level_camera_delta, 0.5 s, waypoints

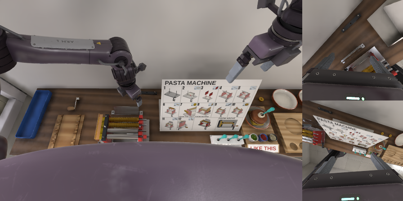R 277 331 258, 0 100 0, 94 0 34, 110. L -95 605 333, -1 100 9, 67 7 -74, 110. Base. Head 0 63. Camera 768, 0 89 45, 100 0 0

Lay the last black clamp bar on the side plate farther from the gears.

R500500500 L563517580510446490500 B500500500
